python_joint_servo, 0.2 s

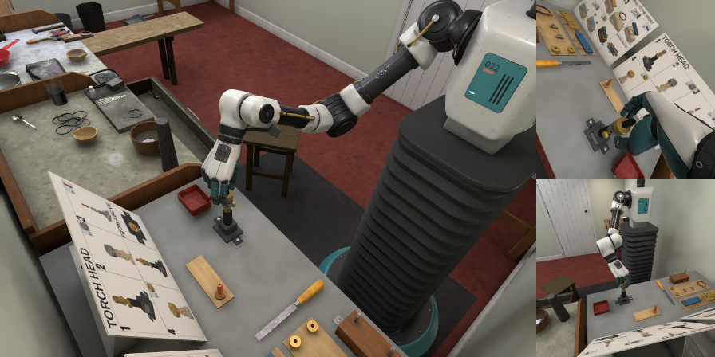R joints 30 20 88 38 -85 -27, 562 -305 160, 0 0 -100, 86 50 0, 38, tips 16 20 125, 23 73 126, 6 74 125, -10 41 61, -21 40 56. Torso joints 435. Base. Camera 888 203 828, -47 -52 -71, -78 63 6
arm.servo_j([0.524, 0.352, 1.532, 0.662, -1.491, -0.476])
arm.gripper.move(0.038)
arm.move_thumb(0.016, 0.020, 0.125)
arm.move_index(0.023, 0.073, 0.126)
arm.move_middle(0.006, 0.074, 0.125)
arm.move_ring(-0.010, 0.041, 0.061)
arm.move_little(-0.021, 0.040, 0.056)
torso.move(0.435)
base.move(0.000, 0.000, 0.000)

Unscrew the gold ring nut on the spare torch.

arm.servo_j([0.457, 0.241, 1.626, 0.286, -1.437, -0.051])
arm.move_thumb(0.015, 0.020, 0.124)
arm.move_middle(0.006, 0.073, 0.126)
arm.move_ring(-0.010, 0.042, 0.065)
arm.move_little(-0.022, 0.040, 0.058)
